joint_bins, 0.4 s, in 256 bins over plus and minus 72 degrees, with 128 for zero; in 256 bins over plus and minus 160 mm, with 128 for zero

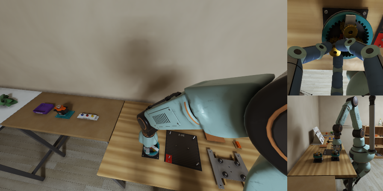R joints -32 9 128 -9 35 165, 288 188 90, 0 0 -100, -59 -81 0, 13, tips 0 -14 146, 13 2 145, -10 12 146. Torso joints 215. Base. Camera 59 210 669, 74 0 -68, 0 -100 0

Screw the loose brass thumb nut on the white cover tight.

128 128 128 128 128 130 0 129 129 128 127 130 129 128 127 128 128 128 128 128
